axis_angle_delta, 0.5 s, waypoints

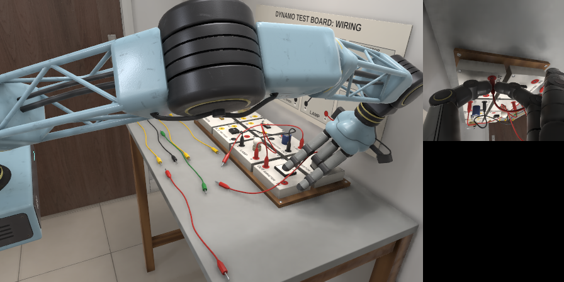R 829 -158 65, -14 40 -91, -99 -12 10, 3, tips 0 -15 159, 30 108 170, 0 11 161, -30 105 172. Camera 241 -652 503, 42 79 -46, 89 -46 0

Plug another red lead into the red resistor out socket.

position: 0.0 -0.1 -0.4; rotation: 0.11 -0.99 0.05 0.7; gripper: 0.0; thumb: 0.0 2.4 -1.8; index: 0.0 0.0 -0.1; middle: 0.0 -3.7 -3.2; ring: 0.0 0.2 -0.1
